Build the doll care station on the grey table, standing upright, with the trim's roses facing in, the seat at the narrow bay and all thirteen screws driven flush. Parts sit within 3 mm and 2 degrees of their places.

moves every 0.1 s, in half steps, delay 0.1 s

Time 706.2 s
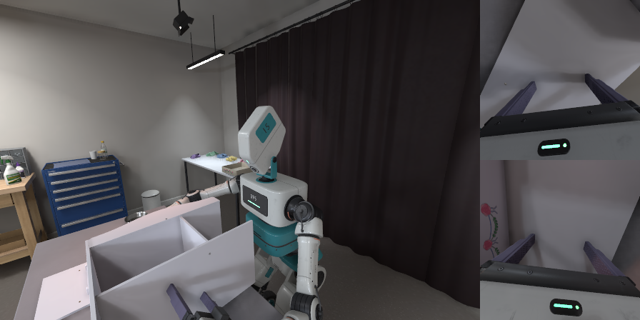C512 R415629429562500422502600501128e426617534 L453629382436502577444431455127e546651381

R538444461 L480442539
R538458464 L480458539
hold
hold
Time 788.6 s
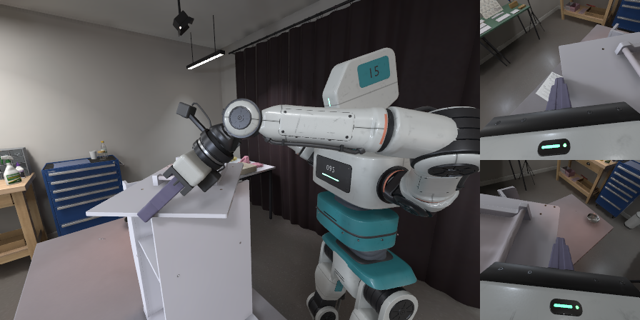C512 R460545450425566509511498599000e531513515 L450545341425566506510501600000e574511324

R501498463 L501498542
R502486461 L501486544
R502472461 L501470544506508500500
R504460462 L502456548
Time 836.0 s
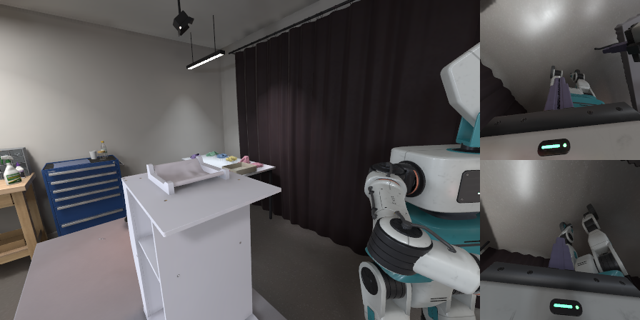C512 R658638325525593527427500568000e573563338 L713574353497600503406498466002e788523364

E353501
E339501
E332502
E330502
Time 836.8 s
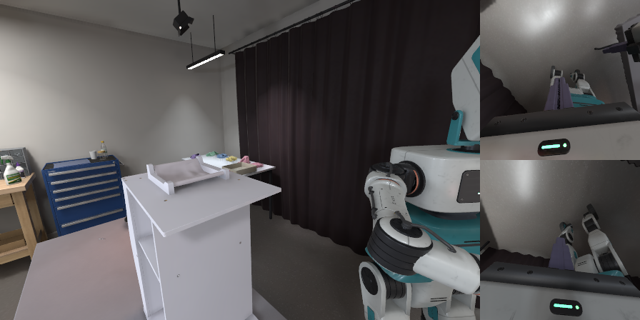C512 R658638325525593527427500568000e573563338 L713574353497600503406498466002e788523364

E410501
E439501
hold
hold
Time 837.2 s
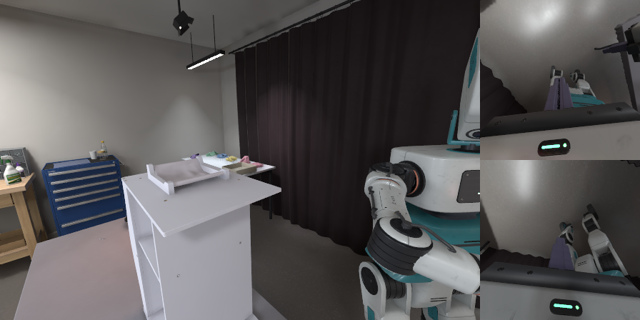C512 R658638325525593527427500568000e573563338 L713574353497600503406498466002e788523364

hold
hold
hold
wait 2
R468508493500502500524
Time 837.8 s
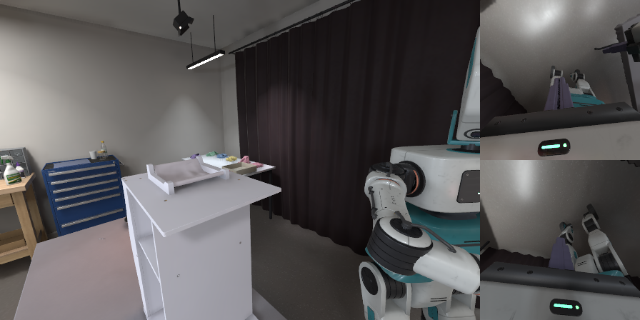C512 R658638325525593527427500568000e573563338 L713574353497600503406498466002e788523364

R431518484500504500500
R401526476500504500500
R386530472500506500500
R379530471500506500500
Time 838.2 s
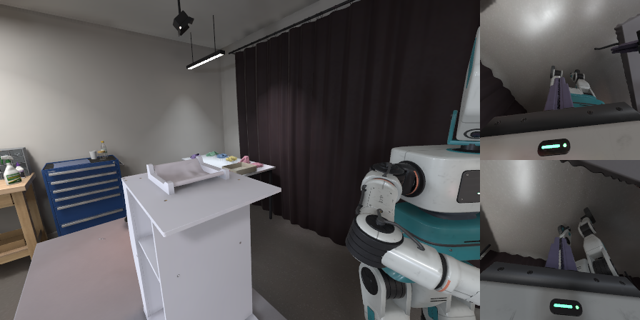C512 R638643320526593526430500571025e562564347 L713574353497600503406498466002e788523364

R377530472500506500500
R379530470500506500500
R379532470500506500500
R379532470501506501500
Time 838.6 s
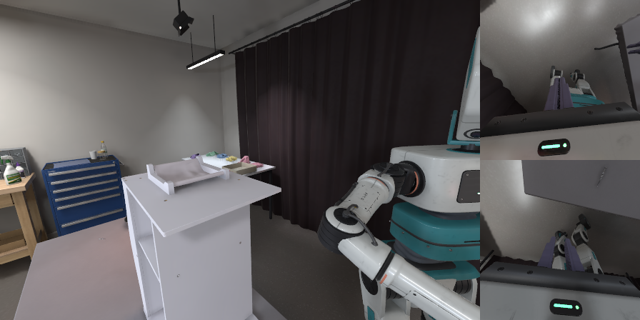C512 R611650313528593525433500574024e552565357 L713574353497600503406498466002e788523364

R380530472500506503500
R390528473499504501500e491500511
R401524476499504501500
R424518479499504501500
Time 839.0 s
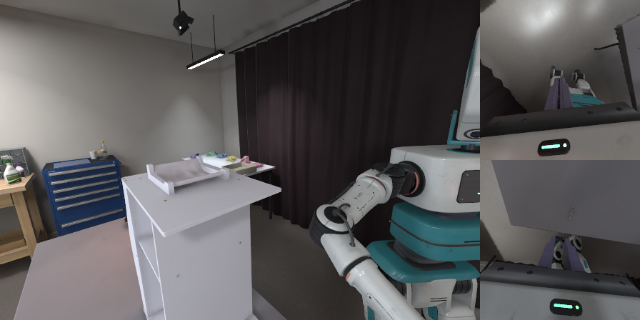C512 R589655308529593524436500576024e550566359 L713574353497600503406498466002e788523364

R446514488
R472508494
R492502497
hold
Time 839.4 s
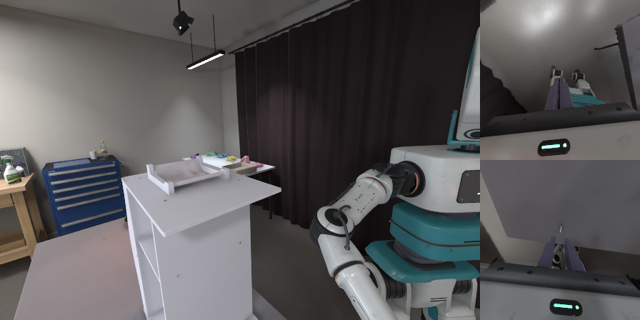C512 R579658306529593524437500577024e551567359 L713574353497600503406498466002e788523364

hold
hold
hold
hold
R500524500500502500500
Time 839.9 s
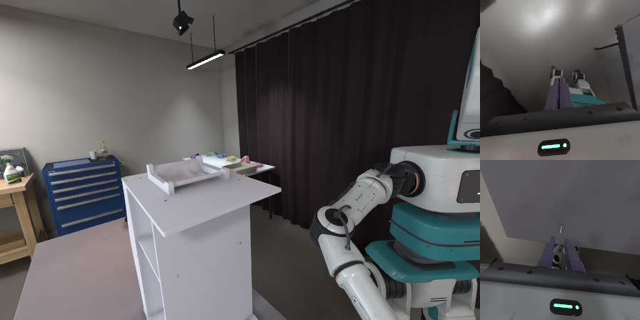C512 R579658306529593523437500577024e551567359 L713574353497600503406498466002e788523364

R500546500500504500500
R501554501
R500548500500502500500
R500540500
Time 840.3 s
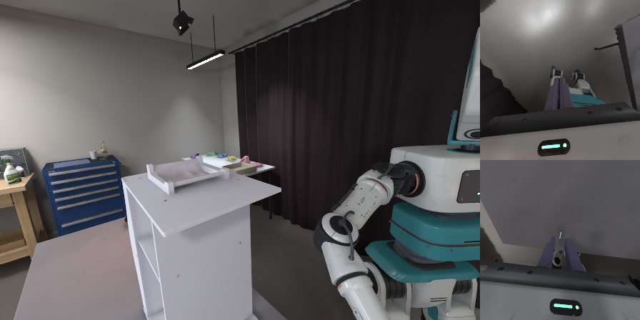C512 R579667306529593523438500578024e553570358 L713574353497600503406498466002e788523364

R500532500
R500524500
R500518500
hold
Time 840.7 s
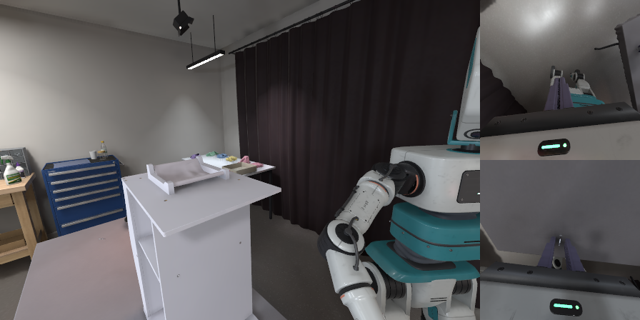C512 R579673306530593523438500579024e555574356 L713574353497600503406498466002e788523364

R500506500499500501476
hold
R500506500500500500500
hold
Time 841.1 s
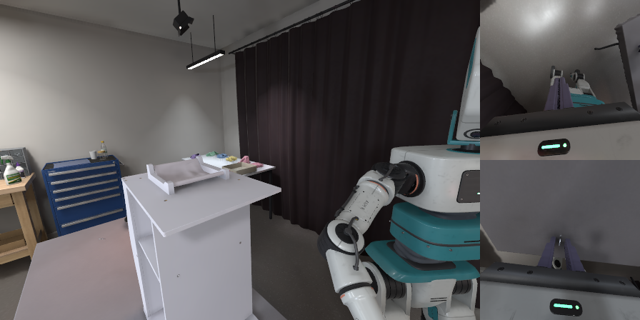C512 R579673306529593523438500579024e555574356 L713574353497600503406498466002e788523364

hold
hold
hold
hold
R500478500
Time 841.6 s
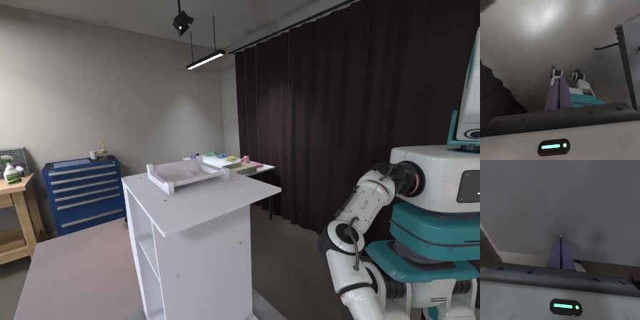C512 R579673306529593523439500579003e555574356 L713574353497600503406498466002e788523364

R504448501499498501500
R516416502493490504500
R528400506487482507500
R534398506484478510500
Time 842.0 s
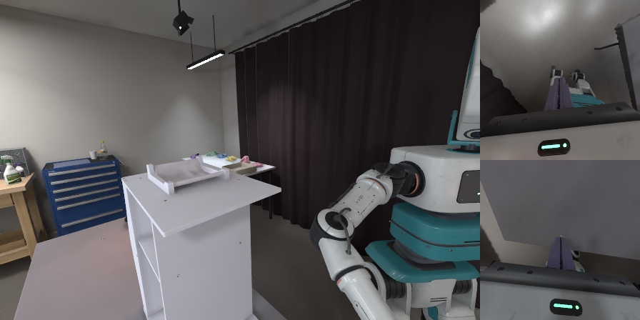C512 R583657306524595519433502574002e549566361 L713574353497600503406498466002e788523364

R532406507486478508500
R527424505489482506500
R520446503493488504500e494476506
R510474502497494503500
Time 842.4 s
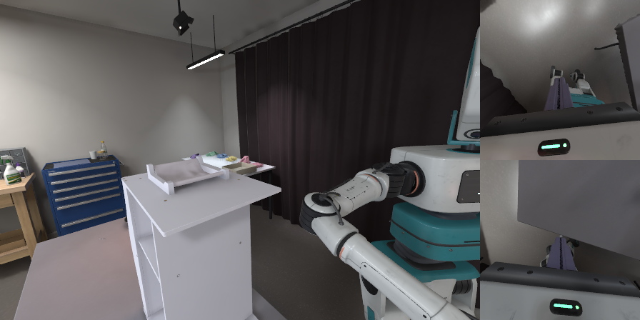C512 R588641307517598513424505565002e546560365 L713574353497600503406498466002e788523364

hold
hold
R500500500
hold
B498500497
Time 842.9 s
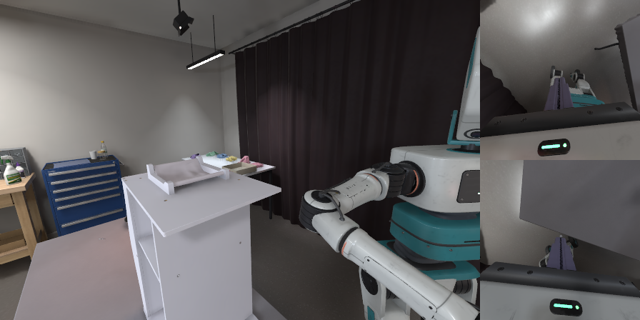C512 R589639307516598512423505564002e545558365 L713574353497600503406498466002e788523364

B495500490
B491500479
R497500503 B486500467
B482501457
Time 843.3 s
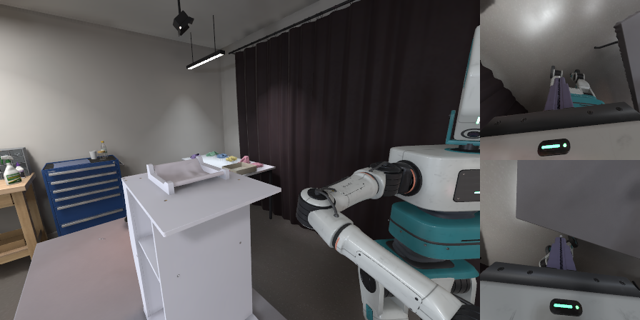C512 R584639314517598512426505567002e542558377 L710574354497600504405498470002e784523361

B478501448
L499500502 B475502440
R499500502 B472502434
B469502429
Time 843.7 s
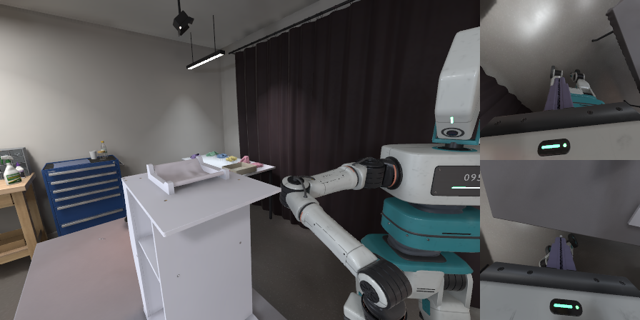C512 R570639336518598509436505577002e538558401 L701574357497600504401498484002e776523355

L500500500 B468502425
B467502422
B467502422
B468502424
